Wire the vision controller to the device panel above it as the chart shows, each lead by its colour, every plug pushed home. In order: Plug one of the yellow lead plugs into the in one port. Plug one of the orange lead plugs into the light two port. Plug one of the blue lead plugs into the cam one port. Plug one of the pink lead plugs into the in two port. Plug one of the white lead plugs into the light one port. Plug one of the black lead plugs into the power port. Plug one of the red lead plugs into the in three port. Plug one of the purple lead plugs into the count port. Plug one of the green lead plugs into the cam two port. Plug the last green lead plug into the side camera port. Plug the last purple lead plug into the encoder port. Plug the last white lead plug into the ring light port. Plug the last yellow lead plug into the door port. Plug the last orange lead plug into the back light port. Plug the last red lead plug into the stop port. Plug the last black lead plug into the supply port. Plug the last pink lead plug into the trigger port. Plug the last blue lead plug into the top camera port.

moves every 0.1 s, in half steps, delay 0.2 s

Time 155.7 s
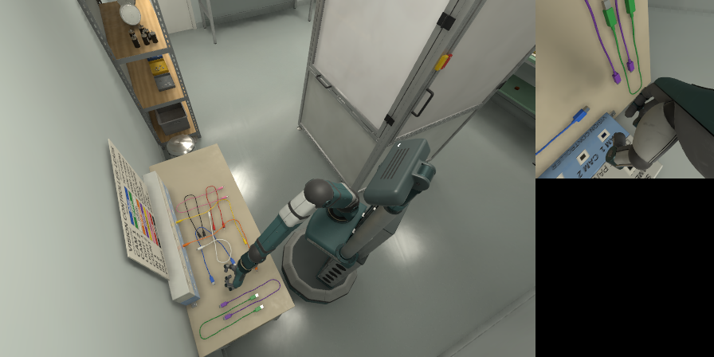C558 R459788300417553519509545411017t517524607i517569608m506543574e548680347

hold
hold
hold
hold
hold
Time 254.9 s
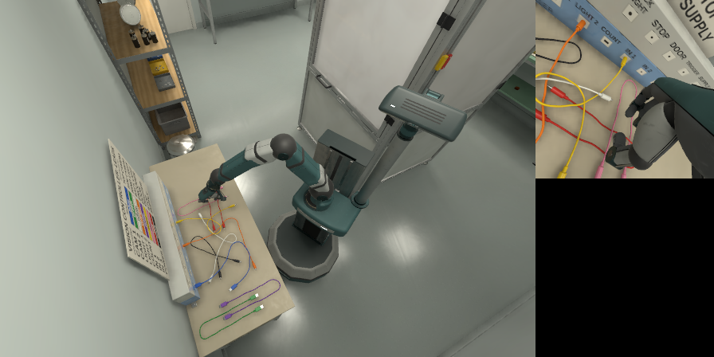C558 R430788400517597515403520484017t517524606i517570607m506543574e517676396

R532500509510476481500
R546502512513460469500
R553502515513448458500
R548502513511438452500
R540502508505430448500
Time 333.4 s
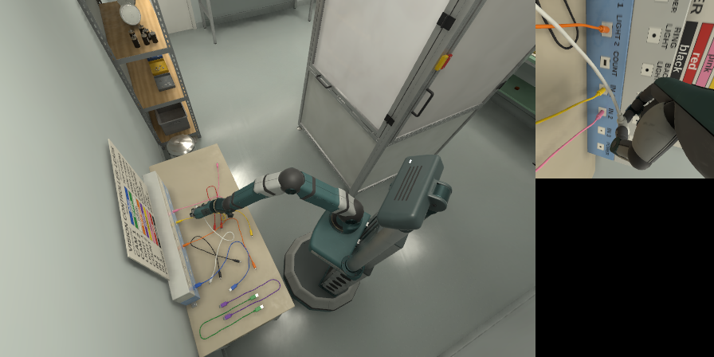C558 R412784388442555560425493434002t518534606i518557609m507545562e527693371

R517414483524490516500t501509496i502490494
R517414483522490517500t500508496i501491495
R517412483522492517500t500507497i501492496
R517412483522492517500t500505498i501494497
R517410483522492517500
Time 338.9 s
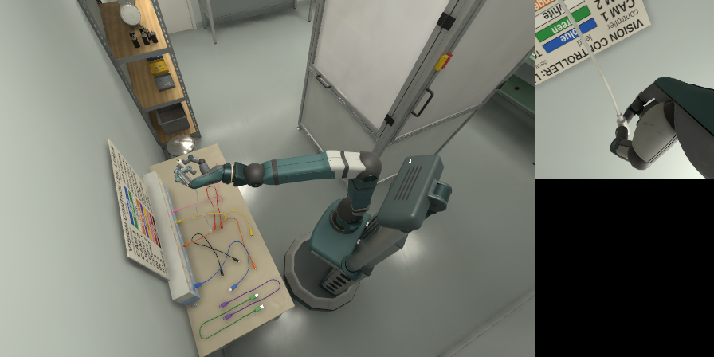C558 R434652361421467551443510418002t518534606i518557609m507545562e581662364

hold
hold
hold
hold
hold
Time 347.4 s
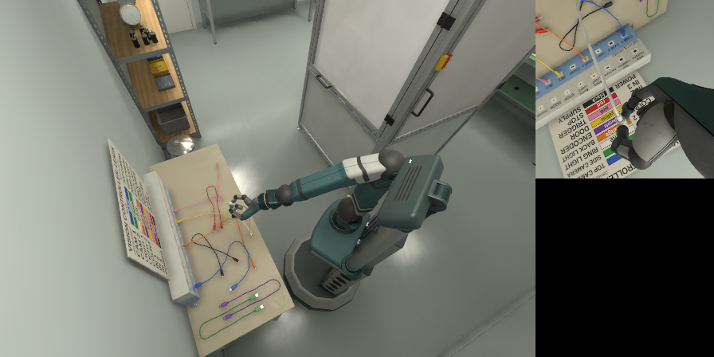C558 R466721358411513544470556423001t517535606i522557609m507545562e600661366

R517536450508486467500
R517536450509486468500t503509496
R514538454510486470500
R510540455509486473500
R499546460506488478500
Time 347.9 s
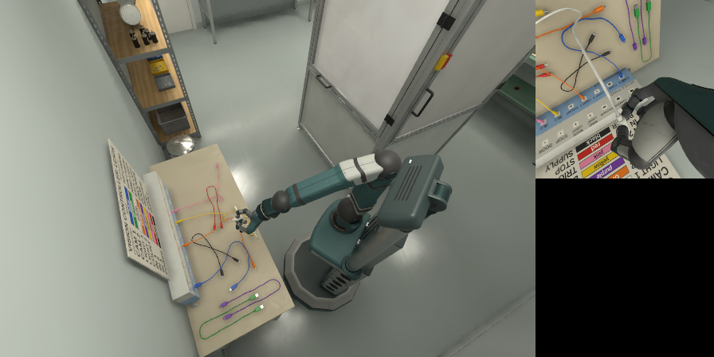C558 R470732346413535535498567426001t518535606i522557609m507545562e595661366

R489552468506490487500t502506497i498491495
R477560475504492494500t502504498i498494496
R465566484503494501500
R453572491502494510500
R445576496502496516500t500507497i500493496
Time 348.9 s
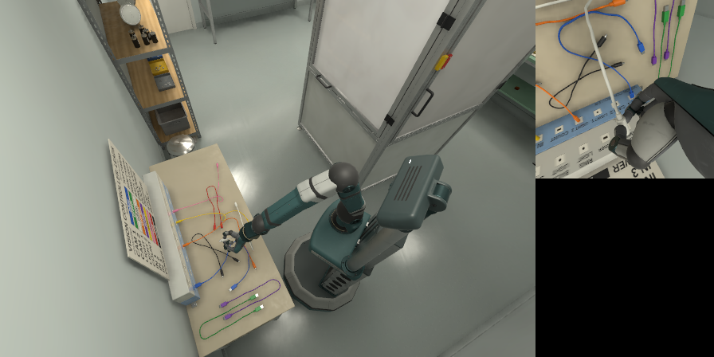C558 R451765338410532528504573432002t519534606i519557609m507545562e561667357

Rt500506497i500493496
Rt500505498i499494497
hold
R496508500i501495497
R470536501503498501500
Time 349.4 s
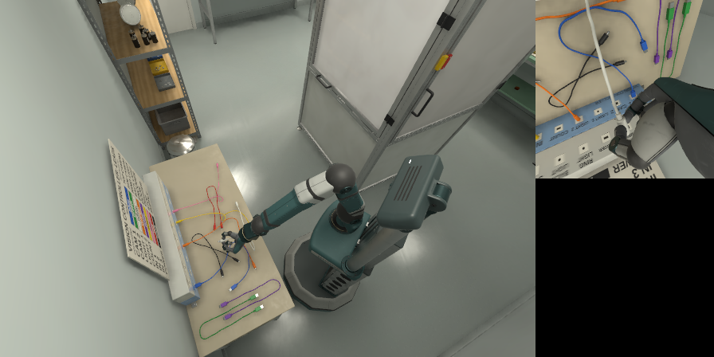C558 R452765338409531528503573432002t519534607i518557609m507545562e561667357

R445564503506498500500
R434578503509498494500t500506497i501494497
R434578503509498490500t500507496
R436576502510496483500t500508496i501492496
R436574502511496478500t500509495i502491495
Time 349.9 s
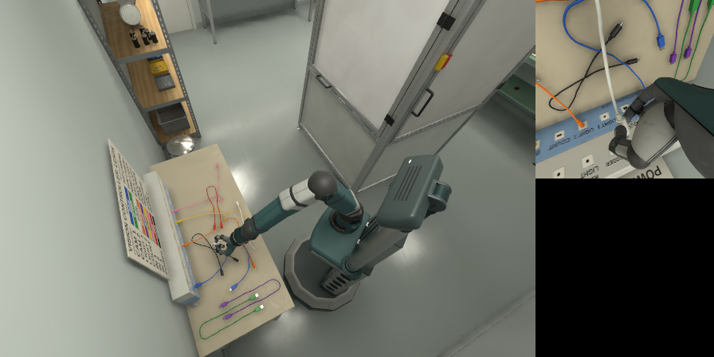C558 R439781338410533528507576436002t519534607i518557609m507545562e543678354

R438570501509496479500t500510495
R441566498508496482500t500511494i502490494
R447558495505496485500
R452550493504498490500
R460542490501498493500
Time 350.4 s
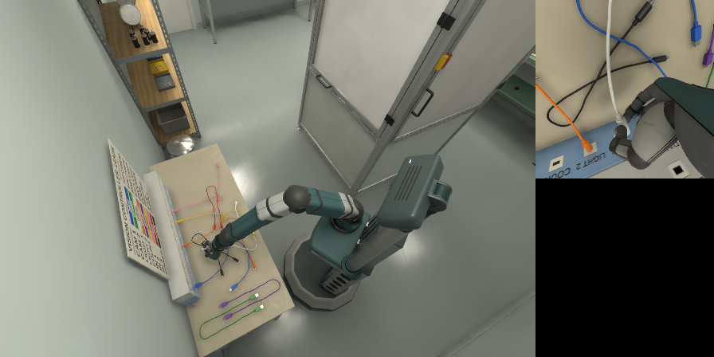C558 R422800338416546529523579443002t519534606i518557609m507545562e525696351

R465534488500498496500
R471526488
R477520490t500508496i501492496
R484512491500500500500t500505497i501495497
R489508494
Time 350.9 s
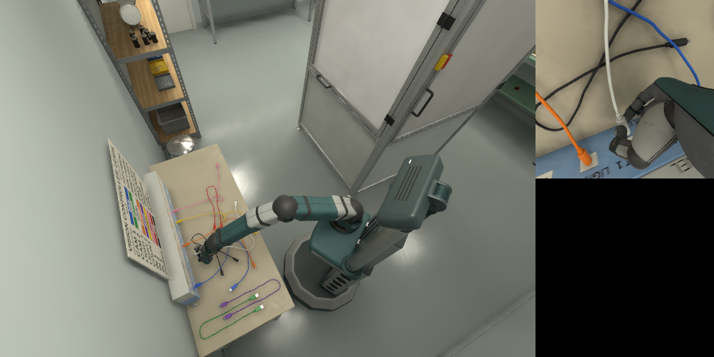C558 R413809336418549529527578444002t519534606i518557609m507545562e518709349

R494504496
hold
R500500500
hold
R498500501499502498500t500506497i501493497
R494498496497506493500t500510495i502490495m500500501
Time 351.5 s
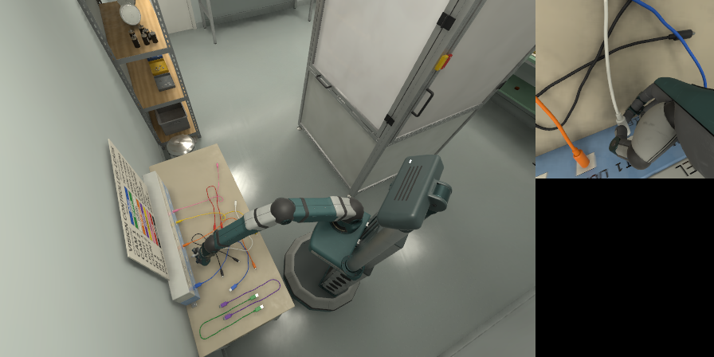C558 R412810335418549529527578444002t519534606i518557609m507545562e517712349

R488498492497510486500
R486498491496512484500
R486500493497512486500i502490494
R492498497497508493500
hold
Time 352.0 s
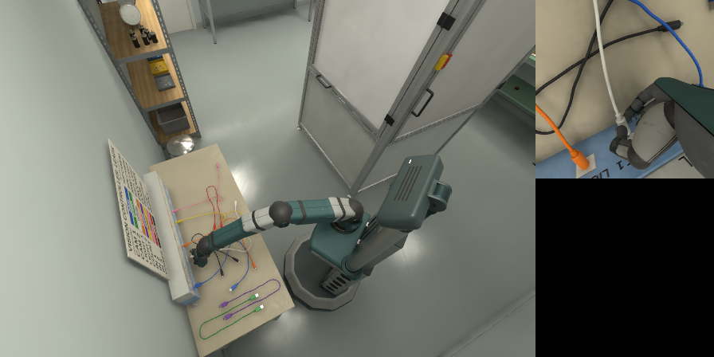C558 R409810333426558534531574440002t518534606i519557609m507545563e514719348

hold
hold
R495500498500502500500
R489500494498504501500
R488500492
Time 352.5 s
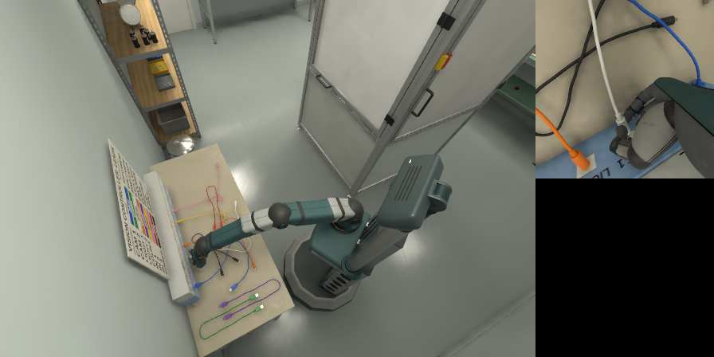C558 R408810333428559535530573439002t518534606i519557609m507545563e514720347

R489500494
Rt501511494i502489493m500500499
Rt501513493i503487492
Rt501515492i503485491
Rt501517490i504484489
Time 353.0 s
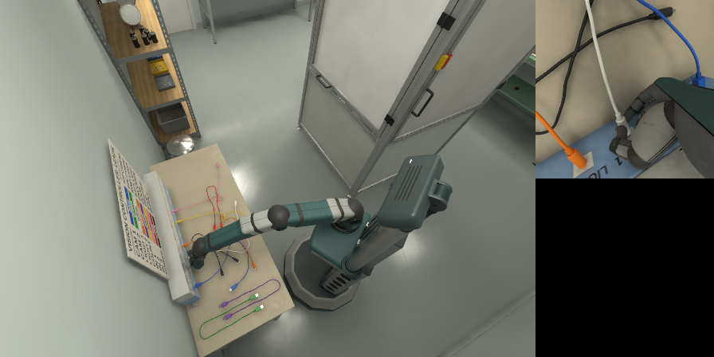C558 R407811332428560536529572438002t519534606i518557609m507545563e513723347

Rt501520488i504481487
R493496499500500500500t502521487i505480486
R488496496
R484496493
R483496494
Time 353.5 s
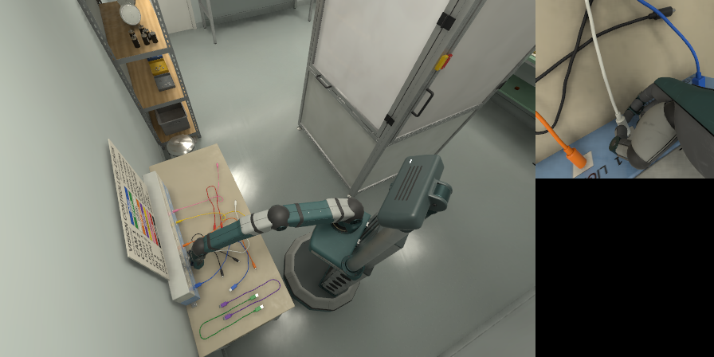C558 R406811332428560536530572438002t519534606i518557609m507545562e513724347

hold
R488494496
hold
hold
R485494495t498519488
hold
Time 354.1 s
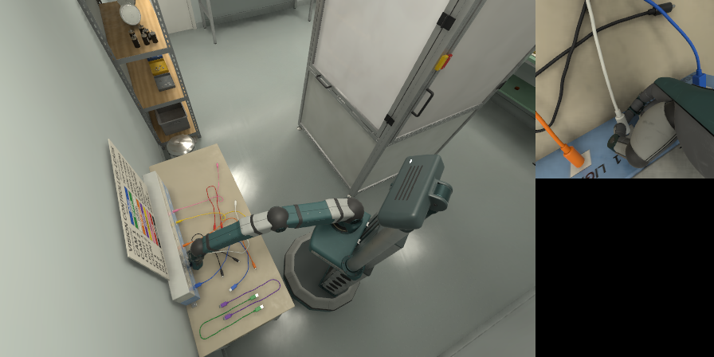C558 R405811331428560535530572438000t522535606i518557608m507545562e512726347

R485494495
hold
hold
R493496499
R500500500500500500500
hold
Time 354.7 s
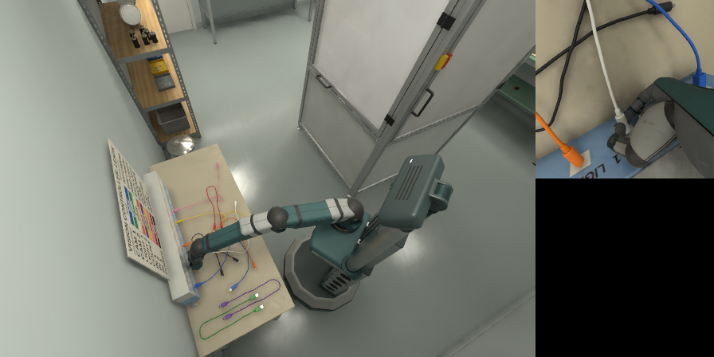C558 R405811331428560535530572438000t522536606i518557608m507545562e512727347

hold
hold
Rt499510495i502489494
Rt501500500i500499500
Rt500498500i500502500
Rt500496500i500504500
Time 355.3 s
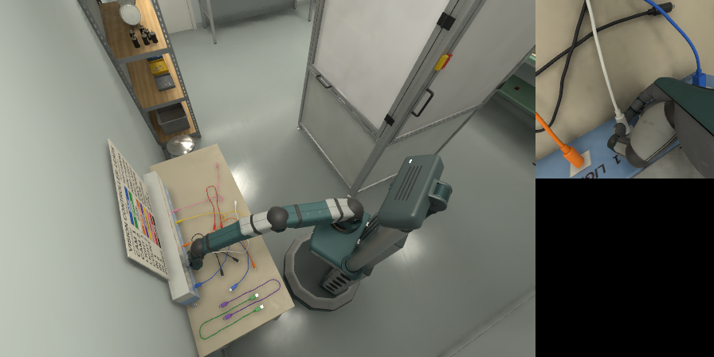C558 R405811331428560535530572438001t522535606i518557608m507545562e512726347

R498502501t498491500i499512499m500499503
Rt496488500i498512499m500499507
Rt495492500i499508499m500499508
Rt497499500m500500506
Rm500500505
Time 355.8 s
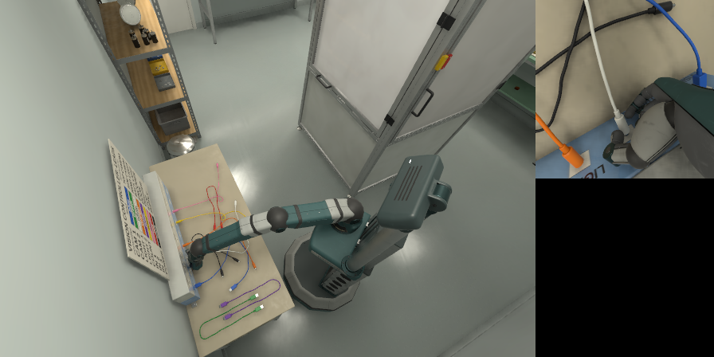C558 R405811331428560535530572438019t519522606i517570607m507543569e512727347

Rt499502500
hold
Ri500499500
R503500501
hold
R503498501
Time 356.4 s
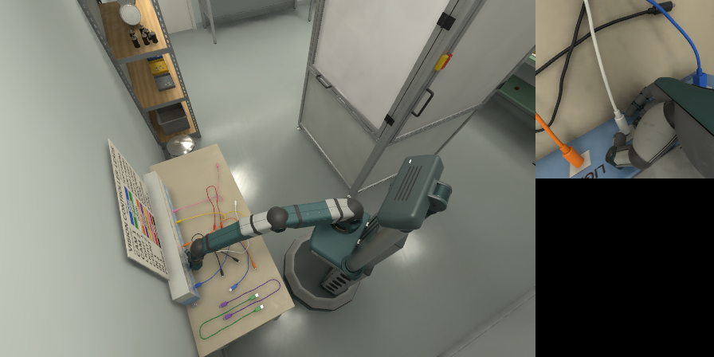C558 R405811331428560536530572438017t517525606i517569607m507543574e512726347

R504494499
R511488496500498500500
R519478494
R524472495500498500500
R523474493
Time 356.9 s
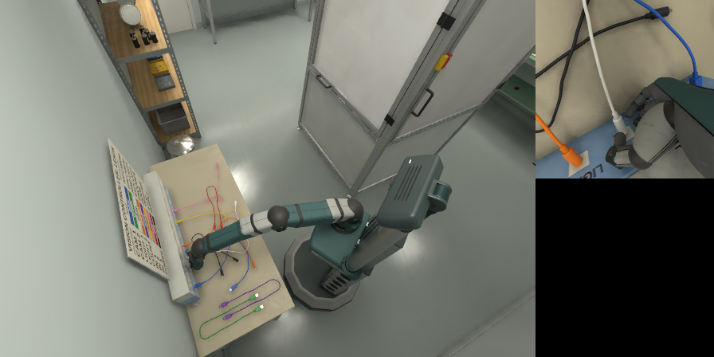C558 R407809330428560535530572438017t517525606i517569607m507543574e514721346

R515482494
R507492497
hold
R501500502
hold
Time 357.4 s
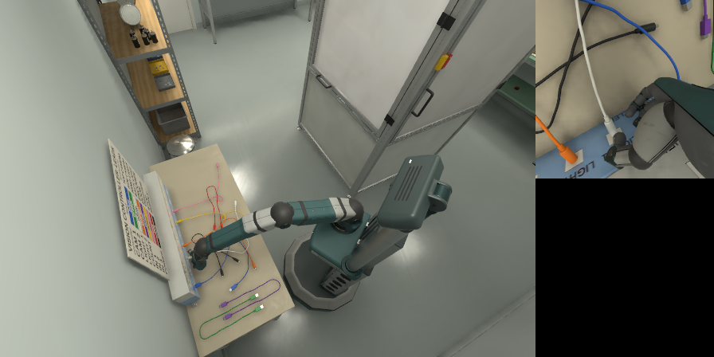C558 R411805329428560534531572438017t517525606i517569607m507543574e516715346

R500504504t501504500i501496500
R500514511501498502500
R498522518t500504500i500496500
R499524520501500504500i500496500
R500520517t500502500
R501514513t500498500i500500501
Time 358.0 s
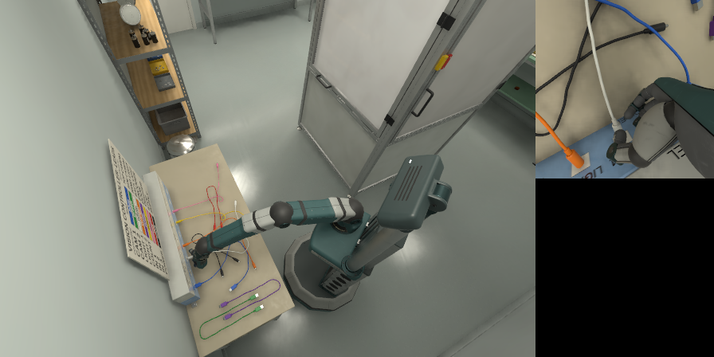C558 R411809332427559534530573439010t517529606i518564607m507543574e515716347

R501508508501500502500t501502499i501496499m500500499
Rt500502500i500499500m500500501
R500500500t500503499i500496498m499500500
Rt500501501i500501501m500500501
Ri500501501
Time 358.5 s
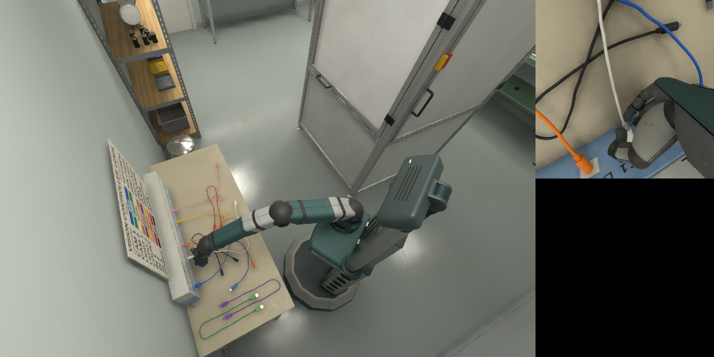C558 R411811334426558534529574439005t518532606i518560607m506543574e515716348

Rt500504501i500496501
Rt500505500
Ri501495500
Ri501495500
Rt500502500i501495500
Rt500497499i500499499
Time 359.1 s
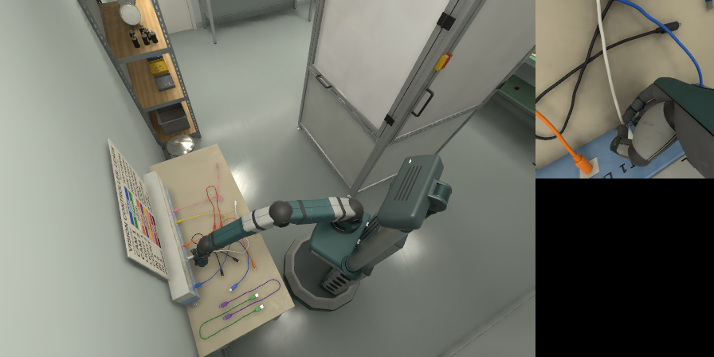C558 R411811334426558534529574439000t518536607i519556608m507543574e515717348

Rt500502497i500495497m500500499
Rt501507496i501492495m500500497
Rt501510496i502491495
Rm500500497
Rt501508497m500500497
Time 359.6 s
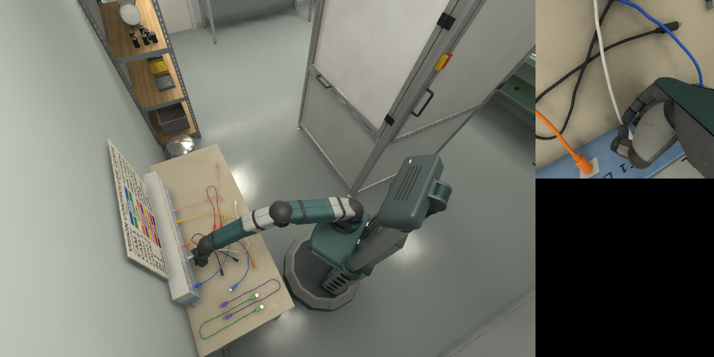C558 R411811334426558534529574439000t518536606i519553608m507543572e515717348

R498500501t500505498i499495497m500500497
R496498500t500504498i499496498m500500497
R493498499i500495498m500500497
R492498497t500505498i501494497m500500497
R490498496500500500500t500507497i501493496m500500497
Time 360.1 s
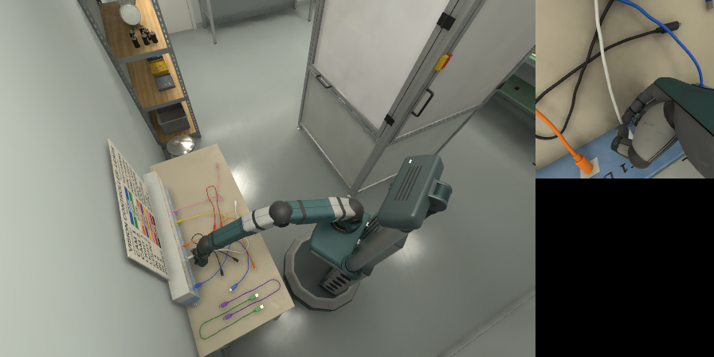C558 R410811334426558534529574439000t518536606i519554608m507543567e515717348

R484498493i501492495m500500497
R482498492t501508496i502491495m500501498
R479496491t500509496
R484498493i502491495m500501499
R490498497
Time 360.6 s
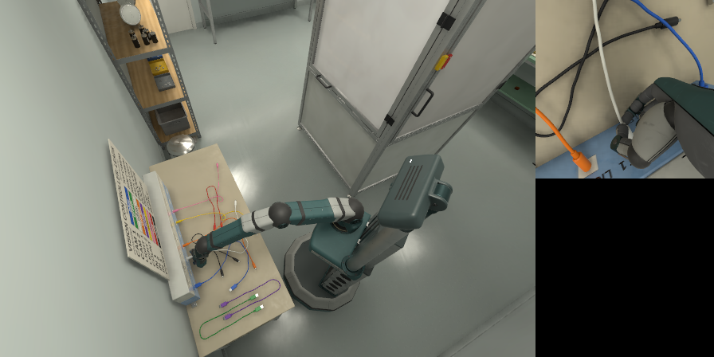C558 R409811333427558535530573439000t520537605i521553607m507544563e514720348

R497498499
R501498502
hold
hold
hold
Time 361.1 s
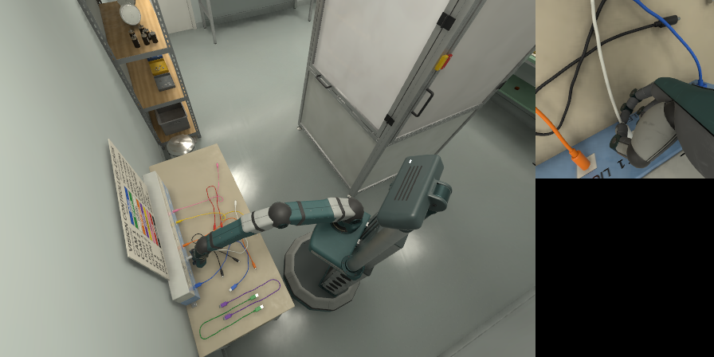C558 R409810333426558534529574439000t519537606i522553608m507545563e514719348

Rt499507496i498492495m500500501
Rt498500500i497500498m500499505
Rt498491501i497512500m500498508
Rt499489501i498516500m499499506
Rt499489501i498516500
Ri499507500m500501505
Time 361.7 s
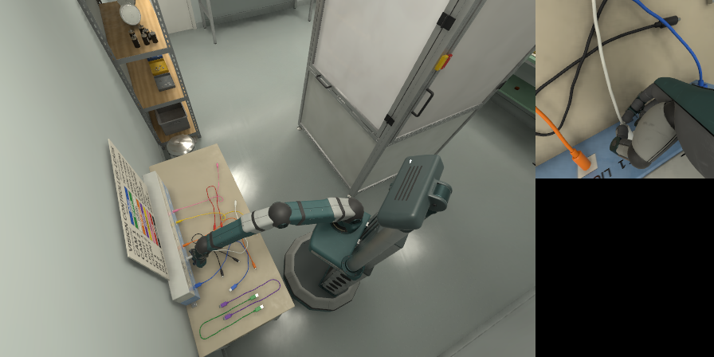C558 R408810333426558534529574439008t518530606i518563608m507543570e514719348

Ri500501500
Rm500500503
hold
hold
R503500501
hold
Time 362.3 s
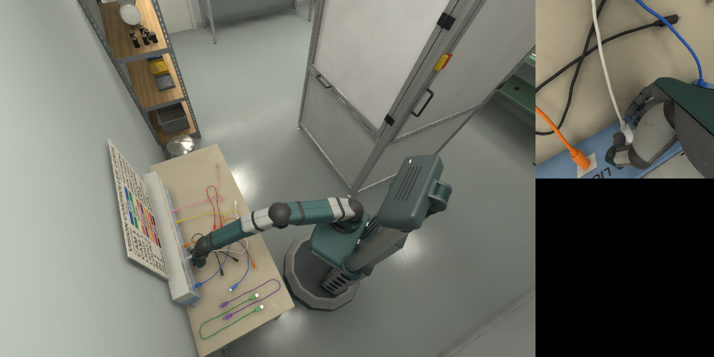C558 R408810333426558534529574439017t517524607i517569608m506543574e514719348

hold
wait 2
R503498501
R508490499500498500500
R517478495
R525472492500498500500
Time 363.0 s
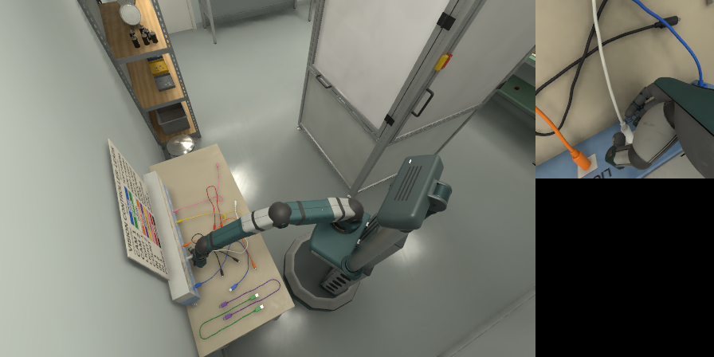C558 R409810333426558534530574439017t517524607i517569608m506543574e515718348

R527472491
R519480494
R508490499
hold
R500500500
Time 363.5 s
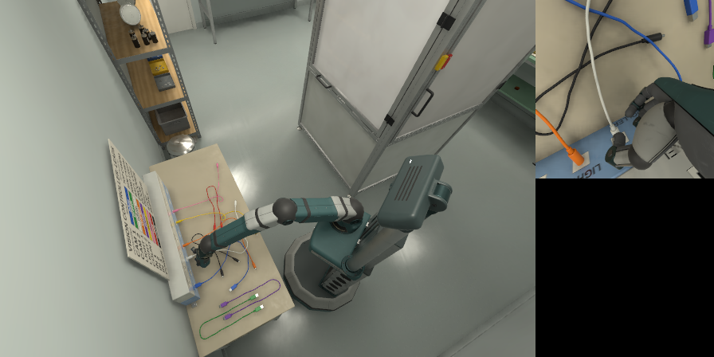C558 R414804332425558533530574439017t517524607i517569608m506543574e518709347

hold
R496506501500498500500t500505500i500495500
R489516504501498502500
R481524507501498504500i500495500
R480526510500498506500t500502500i500496500
R484522509
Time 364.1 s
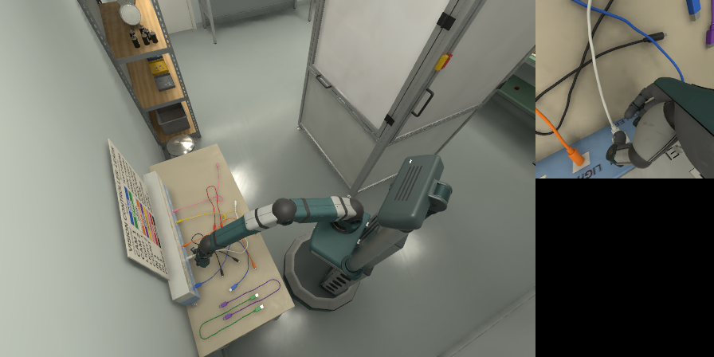C558 R413806332425557533530574440011t517528607i517565608m506543574e517713348

R489514504t500502500i500498500
R494508502501498502500t500499499
Rt501503498i501495498m500500498
R501500502t500500499i500498499m500501500
Rt501504499i501496498m500500498
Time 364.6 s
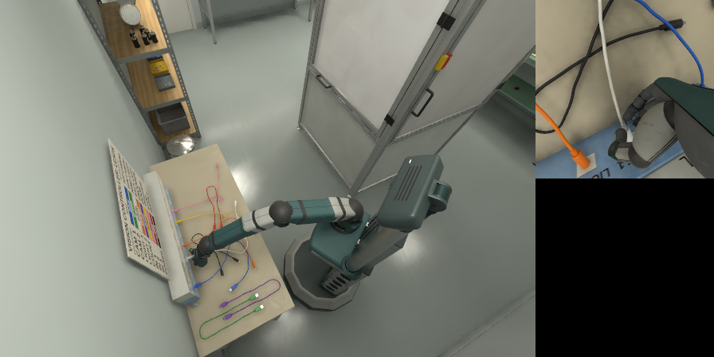C558 R409811334423555532529575441008t517530606i518562608m506543574e515716348

Rt500500501i500502501m500500501
R500500500t500503501i500497501
Rt500503501i500497501
Rt499504500i500496500
Rt500504500i501495500
Ri501495500
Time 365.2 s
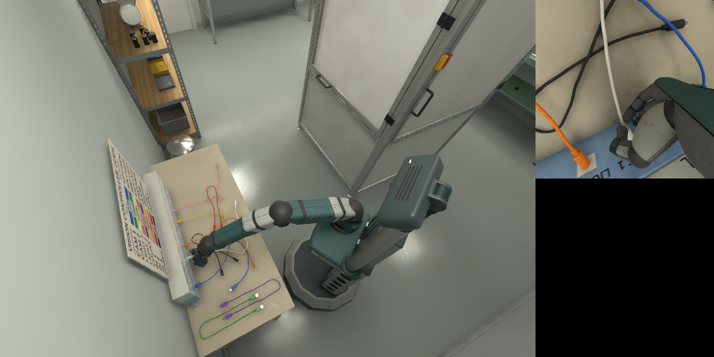C558 R409811334423555532529575441000t518535606i518557608m506543574e515716348

Rt500498500i500499500
Rt500503498i500496498m500500499
Rt501507496i501493496m500500497
Rt501510495i502491495
Ri502491495m500500497
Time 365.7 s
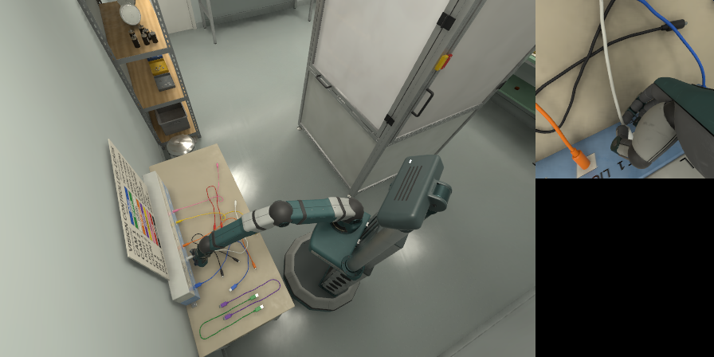C558 R409811334423555532529575441000t518536606i519554608m506543573e515716348

Rt501506497i501494496m500500497
R499500498t500504498i499496498m500500497
R497500497m500500497
Rm500500497
R494498496t501505498i501495497m500500497
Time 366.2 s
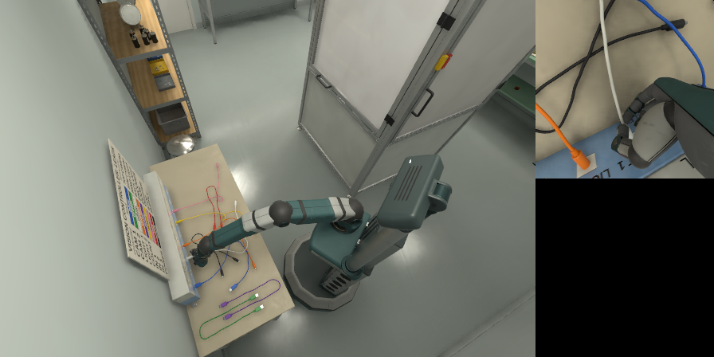C558 R409811334423555532529575441000t518536606i519554608m506543568e515717348

R491498495t501506498i501494497m500500497
R490500496t500507497i501493496m500501498
R487500494t500508497m500501498
R484500493t500509496i502492495
Ri502491495m500501499
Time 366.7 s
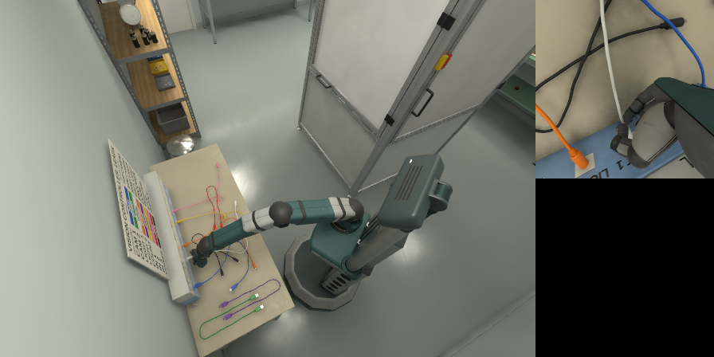C558 R409811333423555532529575441000t519537605i519553607m506544564e515718348

R490498496
R498498501
R501498502
hold
hold
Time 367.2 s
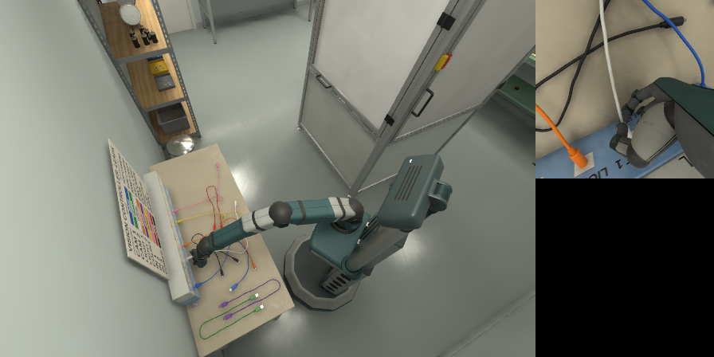C558 R409810333423555532529575441000t520537605i522553607m506545563e515717348

hold
Rt499504499i499496497m500499503
Rt498495500i497506499m500498507
Rt498489501i497514500m500499506
Rt498488501i497516501m500499508
Ri498511501m500500506
Ri498504500
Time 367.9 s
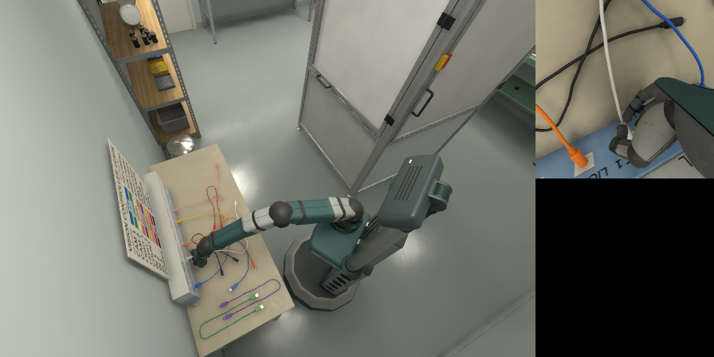C558 R408810333423555532529575441009t518530606i519563607m506543569e515717348

Ri499500500
hold
hold
R502500499
hold
hold
R501500502
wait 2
R502498499
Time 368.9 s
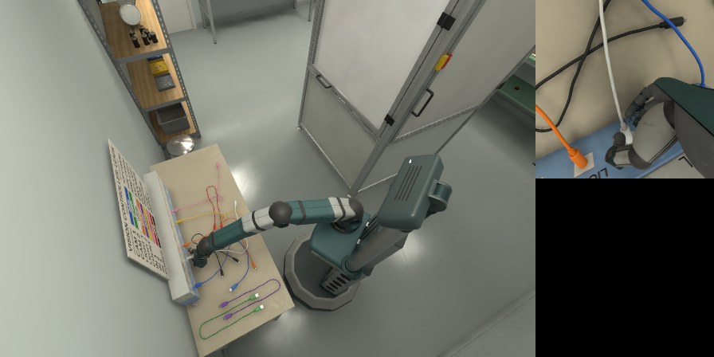C558 R409811333423555532529575441017t517524606i517569608m506543574e515717348

R504496499
R507494497
R516484496500498500500
R523474493
R525472492500498500500
R521478494
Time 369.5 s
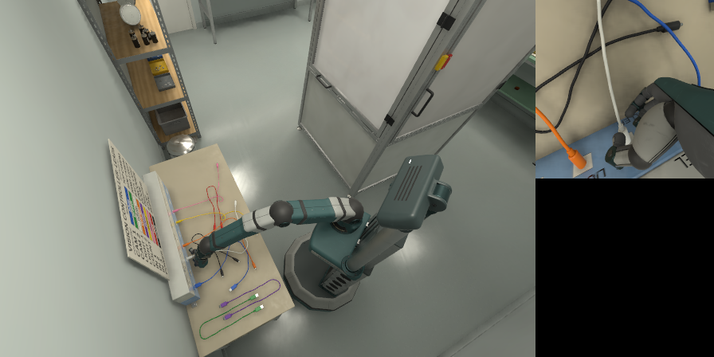C558 R411808332422555531529575441017t517524606i517569608m506543574e517712347

R512488497
R504496499
R500498500
hold
R503498503
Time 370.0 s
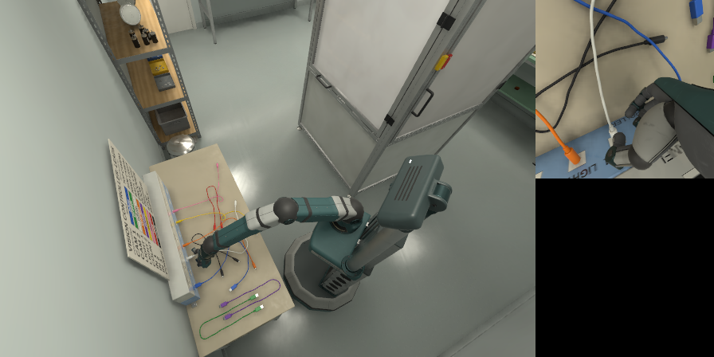C558 R415804331422555531530575441017t517524606i517569608m506543574e519708347

R519490510498506501500
R538478519494514500500
R559464530487524501500
R578458540483534500500
R592458547478542500500
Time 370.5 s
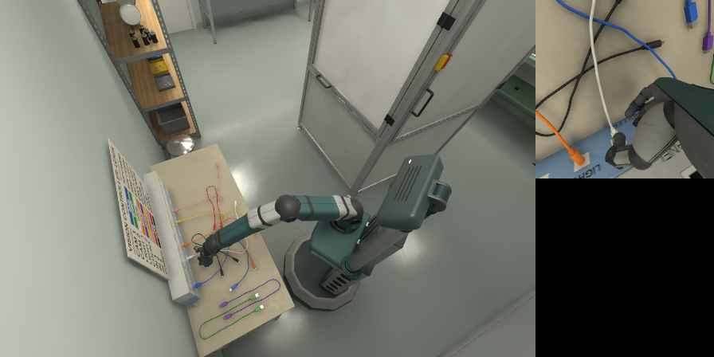C558 R420801334424555534525573437017t517524606i517569608m506543574e524699349

R599462553475550501500
R599466555470556501500
R602470556468558502500
R601474559468558502500
R601478559470556501500
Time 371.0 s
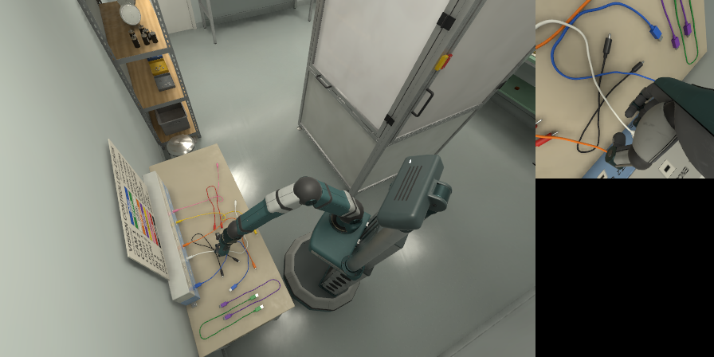C558 R446791347442564550491556418017t517524606i517569608m506543574e542678356

R598486558473552502500
R592494554475548501500
R574500546481538501500
R553502535487526501500
R527502519
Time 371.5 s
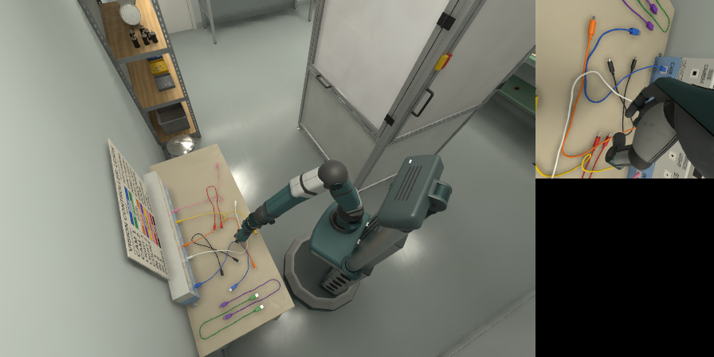C558 R473788362465577554450534420017t517524606i517569608m506543574e560667363

R507500508
hold
hold
hold
hold
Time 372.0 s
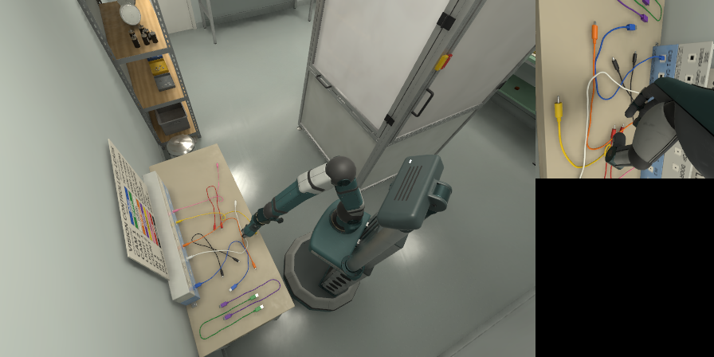C558 R478788365469579554444531423017t517524606i517569608m506543574e562667364

B500500501
B500500504
B500500508
B500500512
B500500516
B500500521
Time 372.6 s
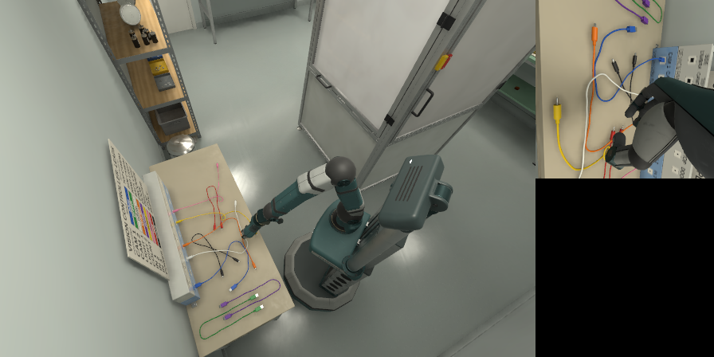C558 R478788363468579553446531422017t517524606i517569608m506543574e562667363

B500500525
B500500528
B500500532
B500500536
B500500540
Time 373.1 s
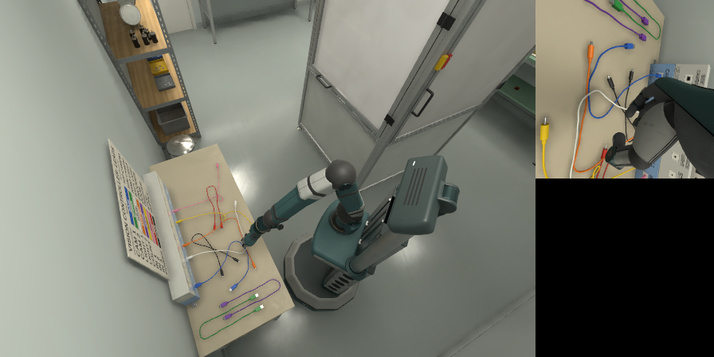C558 R478788350463579550453531417017t517524606i517569608m506543574e561667358

B500500543
R502500499 B500500547
B500500550
B500500554
R499500498 B500500557
